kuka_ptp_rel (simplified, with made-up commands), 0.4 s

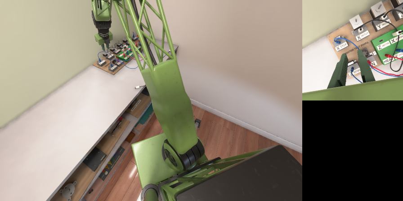R joints -14 34 99 11 25 -21, 911 229 144, 35 17 -92, 43 -90 0, 26. Torso joints 543. Base. Head -20 55. Camera 8 170 632, 53 -19 -82, -34 -94 0

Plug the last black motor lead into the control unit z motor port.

PTP_REL {A1 -0.30, A2 -1.91, A3 1.76, A4 -10.30, A5 9.12, A6 21.80}
